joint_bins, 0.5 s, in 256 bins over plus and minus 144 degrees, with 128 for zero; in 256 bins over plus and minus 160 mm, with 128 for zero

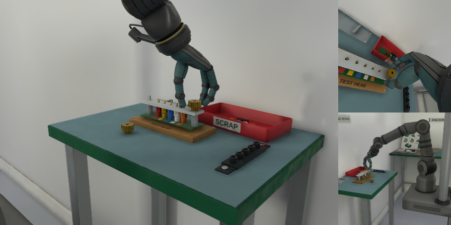R joints 37 1 46 115 -33 37 53, 488 19 72, -2 0 -100, 92 -39 -2, 34, tips 13 16 105, 20 62 105, 5 62 105. Torso joints 386. Base. Camera 39 -319 206, 72 64 -27, 67 -74 0

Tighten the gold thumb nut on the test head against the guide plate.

133 132 123 124 174 133 49 104 128 128 128 128 128 128 128 128 128 128 128 128 128
